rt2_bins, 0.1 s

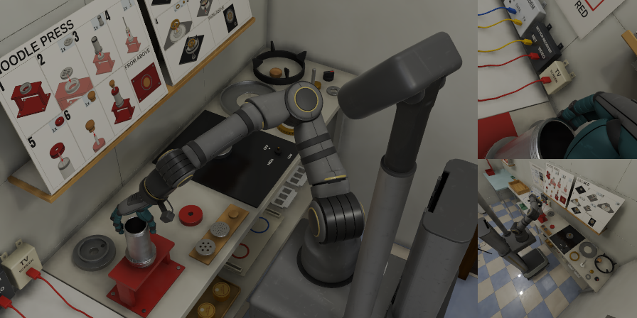R 451 214 208, -1 -1 -100, 91 42 -1, 58, tips 12 1 105, 18 72 105, 3 72 105. Base. Camera -151 801 1186, 36 -63 -69, -87 -49 0

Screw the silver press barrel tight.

0 128 128 128 128 128 165 70 128 128 128 128 128 128 128 128 128 128 128 128
